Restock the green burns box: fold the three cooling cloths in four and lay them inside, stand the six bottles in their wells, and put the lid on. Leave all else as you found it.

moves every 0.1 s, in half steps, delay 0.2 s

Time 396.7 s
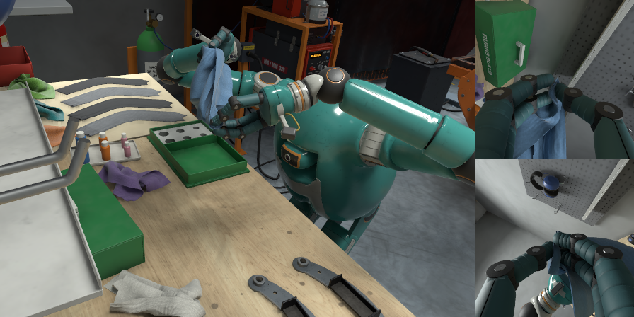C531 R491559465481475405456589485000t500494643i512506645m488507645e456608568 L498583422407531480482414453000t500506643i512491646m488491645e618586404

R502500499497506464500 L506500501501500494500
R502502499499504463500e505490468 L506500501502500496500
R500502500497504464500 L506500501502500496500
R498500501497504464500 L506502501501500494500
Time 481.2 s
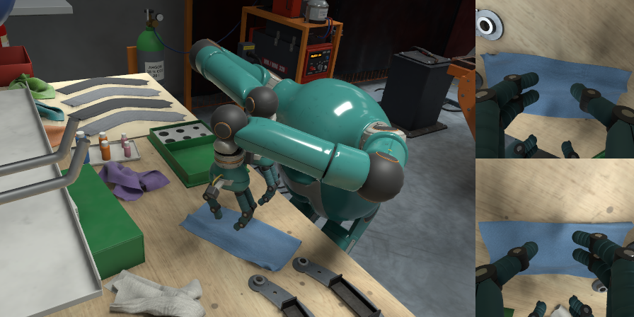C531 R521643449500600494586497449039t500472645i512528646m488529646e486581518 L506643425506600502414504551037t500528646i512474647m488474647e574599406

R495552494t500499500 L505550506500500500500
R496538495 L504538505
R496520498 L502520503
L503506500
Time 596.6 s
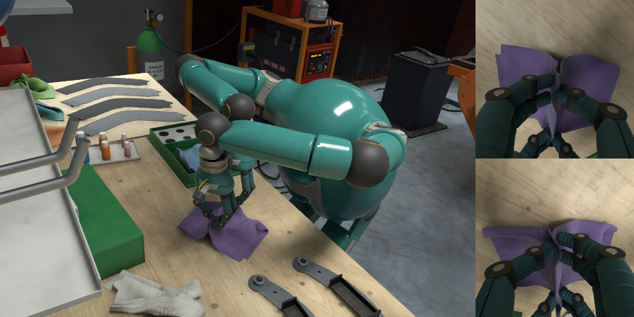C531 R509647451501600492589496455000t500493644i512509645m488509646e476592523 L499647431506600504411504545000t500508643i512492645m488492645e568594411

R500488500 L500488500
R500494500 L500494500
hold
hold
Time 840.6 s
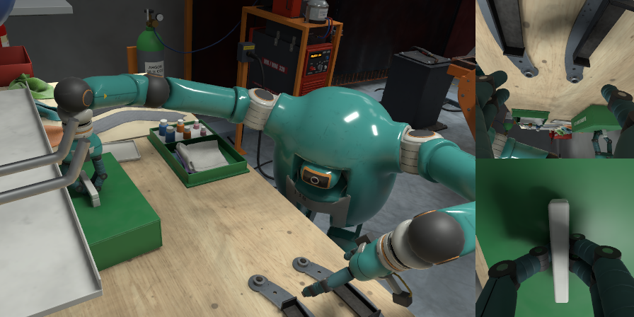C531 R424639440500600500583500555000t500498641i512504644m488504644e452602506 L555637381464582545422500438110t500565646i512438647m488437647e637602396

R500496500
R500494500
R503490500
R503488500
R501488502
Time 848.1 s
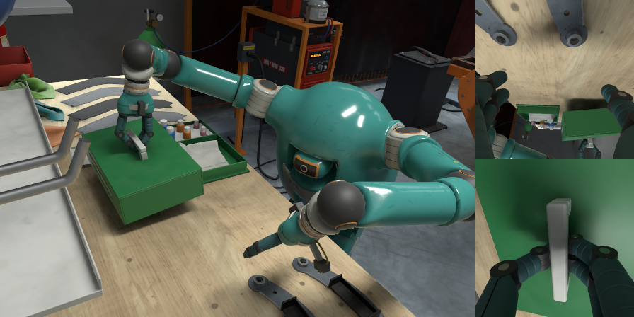C531 R444628476491599492585512552000t500498643i512502644m488502644e454598549 L529637401474582551411500455110t500564646i512438647m488437647e613602399

R515496438500490500500 B492497477
R517496437500490500500 B492497477
R513498439500492500500 B493497477
R511498443498492501500 B493497478
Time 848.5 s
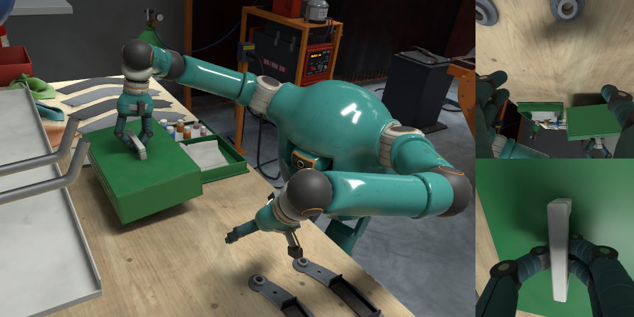C531 R444628476491599492585512552000t500498643i512502644m488502644e458598549 L521637410478582553408500462110t500564646i512438647m488437647e604602402

R511498443498492501500 B493497480
R512496447500492500500 B493498481
R513496452500492500500 B494498482
R510498454498494501500 B494498483
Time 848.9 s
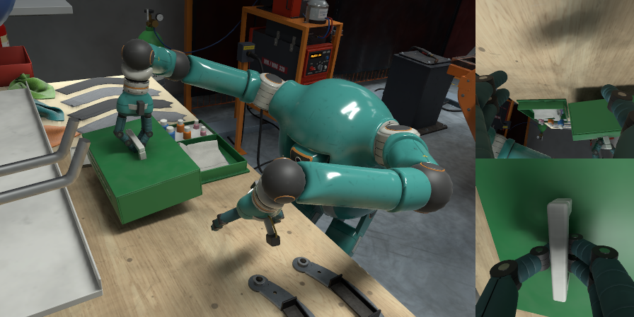C531 R443628476491599492585512551000t500498643i512502644m488502644e462598549 L514637418481582554405500468110t500564646i512438647m488437647e597602404

R507498459498494501500 B495498485
R507496464500494500500 B496498486
R508496468 B496498488
R506498472500496500500 B496498490
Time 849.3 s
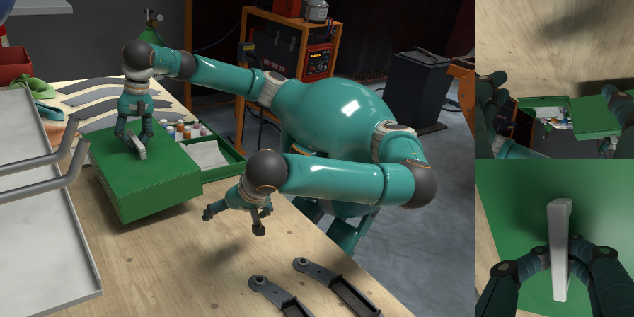C531 R444628476491599491585513552000t500498643i512502644m488502644e468597548 L509637425484582555404500473110t500564646i512438647m488437647e590602407

R506498478 B497499492
R503496485500498500500 B498499494
R503498488500498500500 B499499495
R502498493
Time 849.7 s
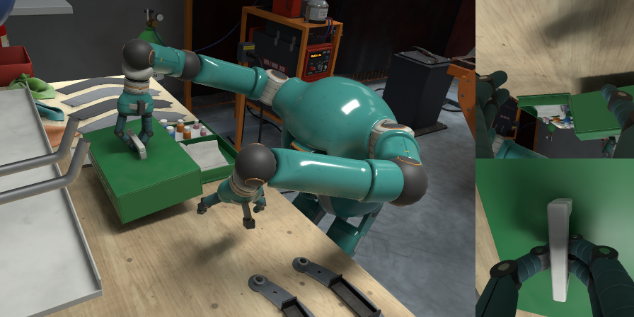C531 R444628476491599491585512551000t500498643i512502644m488502644e470597548 L507637429486582556403500476110t500564646i512438647m488437647e587602408

hold
hold
hold
hold
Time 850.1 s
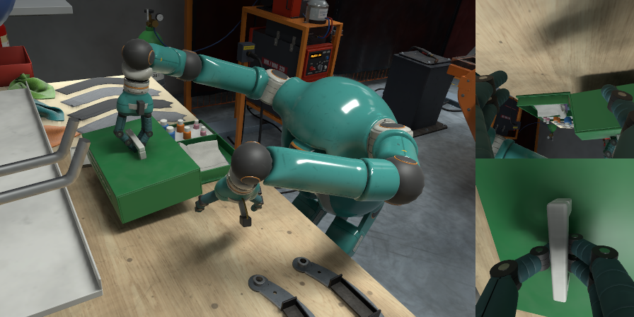C531 R443628476491599491585512551000t500498643i512502644m488502644e471597548 L506637430486582556403500477110t500565646i512438647m488437647e586602409

hold
R501490502
R501484502
R505476504
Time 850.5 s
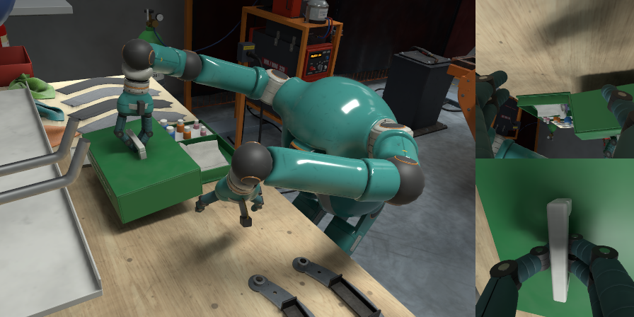C531 R444628476491599491585512551000t500498643i512502644m488502644e471597548 L506637430486582556403500477110t500564646i512438647m488437647e586602409

R506470505
R507466509
R510466513500500503500e504476512
R512470519498500504500e501472527
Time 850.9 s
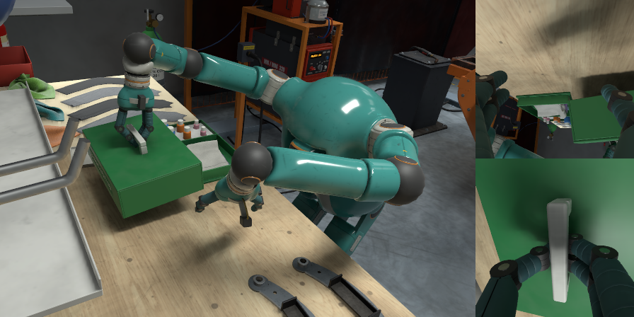C531 R444623477491599491585512551000t500498643i512502644m488502644e472594548 L506637430486582556403500477110t500564646i512438647m488437647e586602409

R514470522496500505500
R517472525495502506500
R520476525496502508500
R521484527496500505500
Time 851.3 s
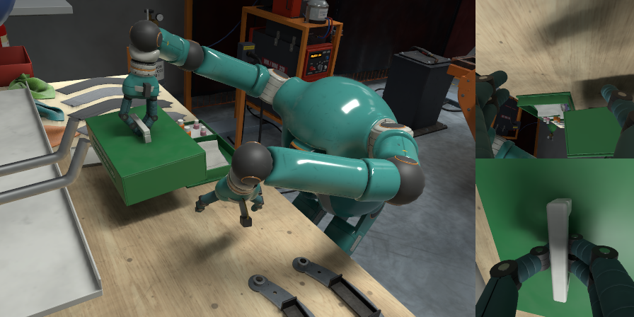C531 R446617481488599490584516551000t500498643i512502644m488502644e471590553 L506637430486582556403500477110t500565646i512438647m488437647e586602409

R519490528498500504500
R518494529498500504500
R519496528
R520496530498500501500t500517491
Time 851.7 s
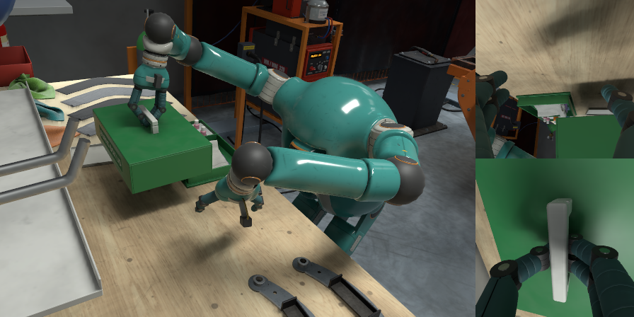C531 R450614486482598487584522550000t500498643i512502644m488502644e470589561 L506637430486582556403500477110t500564646i512438647m488437647e586602409

R522496531498500501500
R522496531498500501500
R522496531500500503500t500517490m500483491
R522496531500500503500i500483491
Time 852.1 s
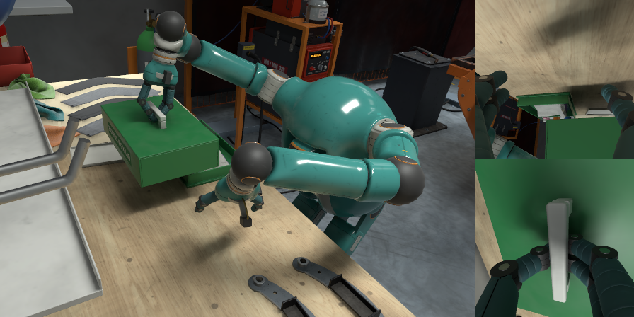C531 R454613493480597485583525550000t500498643i512502644m488502644e468589569 L506637430486582556403500477110t500564646i512438647m488437647e586602409

R523496533498500501500
R523496533498500501500
R522496531500500503500
R522498531500500503500
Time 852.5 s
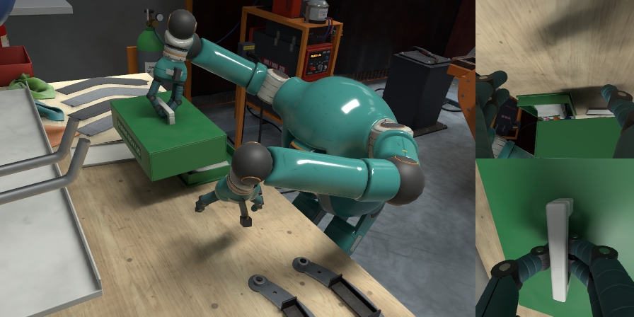C531 R459613500477596484583527549000t500498643i512502644m488502644e468589577 L506637430486582556403500477110t500564646i512438647m488437647e586602409

R522498531498500501500
R522498531
R520496530
R520496530
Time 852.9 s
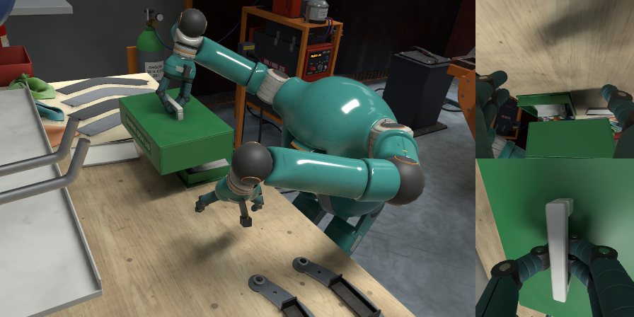C531 R463613507475595483582530549000t500498643i512502644m488502644e468589584 L506637430486582556403500477110t500564646i512438647m488437647e586602409

R522498531
R521500534e510494533
R523498533
R522498531
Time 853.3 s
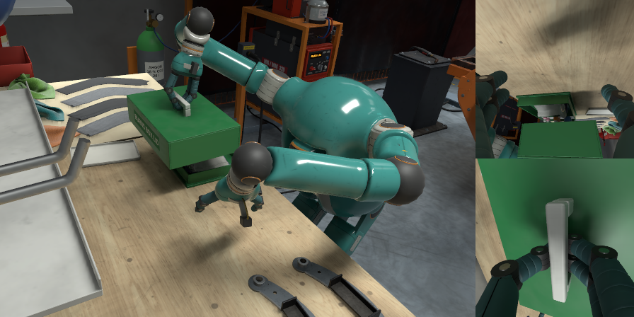C531 R468613515475595483582530549000t500498643i512502644m488502644e470589592 L506637430486582556403500477110t500564646i512438647m488437647e586602409

R520498530
R519500528
R519500528
R519502528
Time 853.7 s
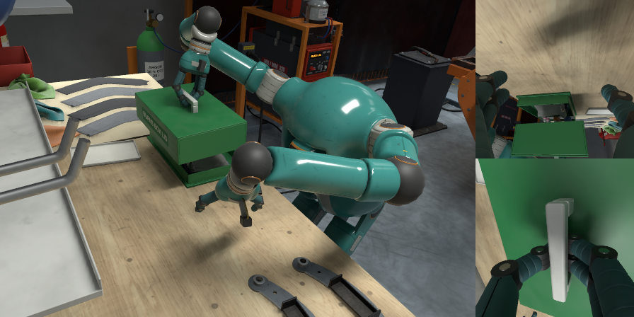C531 R473613521475595483582530549000t500498643i512502644m488502644e472589598 L506637430486582556403500477110t500564646i512438647m488437647e586602409

R521506527
R518516524
R515522519
R509524511
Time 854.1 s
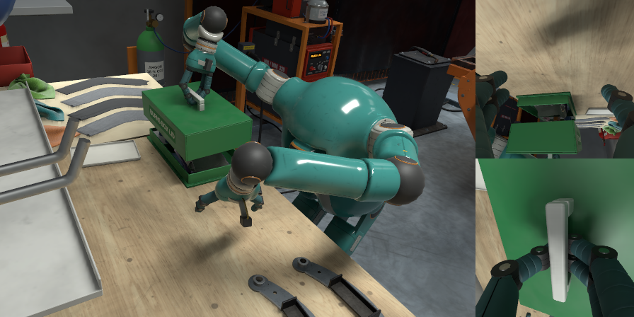C531 R477615527475595483582530549000t500498643i512502644m488502644e473590604 L506637430486582556403500477110t500564646i512438647m488437647e586602409

R504524505
R501522502
R500516500i500484491
R500506500
